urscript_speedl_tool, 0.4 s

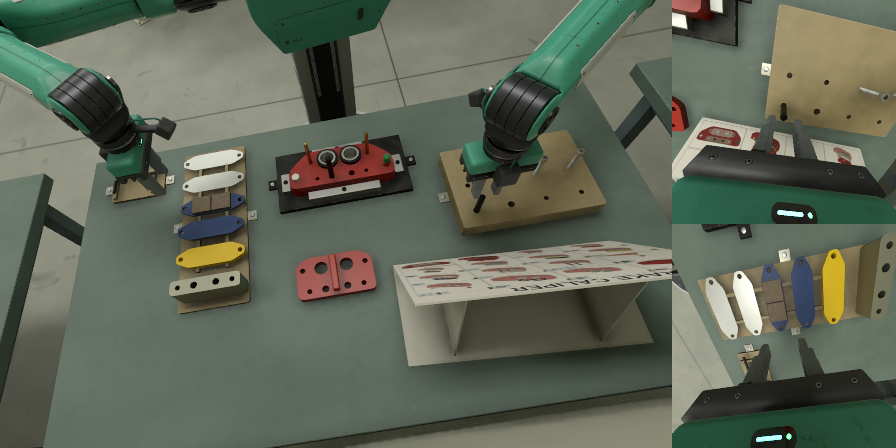R -413 588 418, 0 100 0, 14 0 -99, 41. L 206 625 376, 1 100 0, 99 0 14, 26. Base. Camera 1541, -10 89 45, 99 11 0

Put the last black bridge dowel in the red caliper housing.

speedl(in_tool([0.000, 0.000, 0.000, 0.00, 0.00, 0.00]), a=5) # right
rq_move(160) # right
speedl(in_tool([-0.001, -0.002, 0.073, 0.00, 0.00, 0.00]), a=5) # left
rq_move(195) # left
set_base([0.000, 0.000, 0.000])
